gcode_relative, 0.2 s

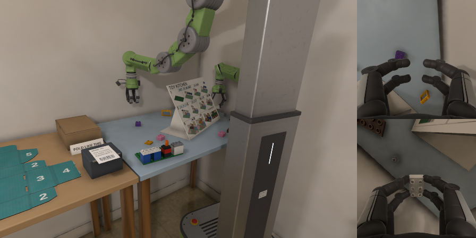R 495 -230 64, 0 0 -100, 46 89 0, 25, tips 19 -20 146, 18 21 146, -18 20 146, -18 -21 146. L 542 366 123, -1 0 -100, 100 -4 -1, 23, tips 19 19 130, 18 -20 130, -18 -19 131, -18 19 131. Base. Camera -671 683 467, 84 -43 -34, -45 -89 3

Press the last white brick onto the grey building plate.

T1 G91 G1 X-23.2 Y0.0 Z10.0 A0.0 B0.0 C3.6 S10.1
T2 G91 G1 X0.0 Y0.0 Z0.0 A0.0 B0.0 C0.0 S22.8
